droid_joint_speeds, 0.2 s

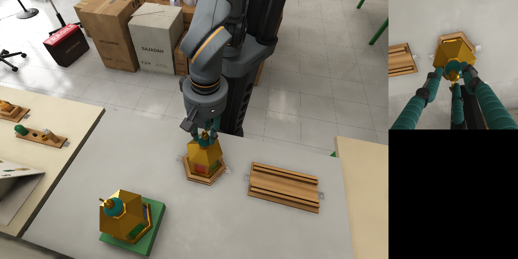R joints -56 25 19 101 -18 70 128, 442 313 211, -1 1 -100, 89 -46 -2, 40. Torso joints 777. Base. Camera 681 537 718, -37 -42 -83, -73 69 -2

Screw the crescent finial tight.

[0.01, -0.02, -0.02, -0.04, -0.03, 0.07, -0.01, 0.68, 0.000, 0.000, 0.000, 0.00]
